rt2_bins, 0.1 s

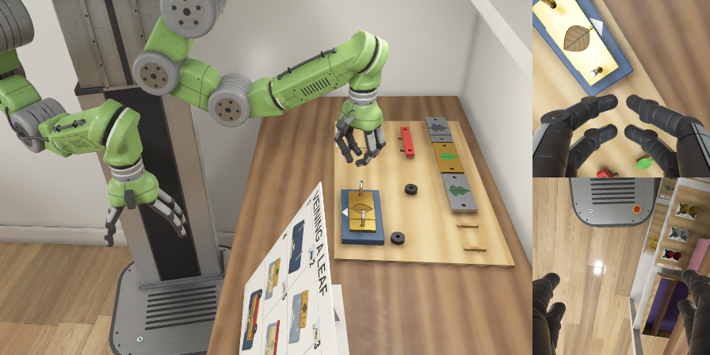R 315 38 92, 0 0 -100, 0 100 0, 126, tips 18 -74 147, 18 74 147, -18 74 147, -18 -74 147. L 175 526 107, 1 0 -100, -75 -66 -1, 8, tips 18 12 144, 18 -12 144, -18 -11 144, -18 12 144. Base. Camera 1057 242 755, -79 6 -61, 12 99 -7

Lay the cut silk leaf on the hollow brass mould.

0 128 128 128 128 128 128 0 128 128 128 128 128 128 128 128 128 128 128 128 113 131 128 128 128 103 251 128 128 128 128 128 128 128 128 128 128 128 128 128 128 128
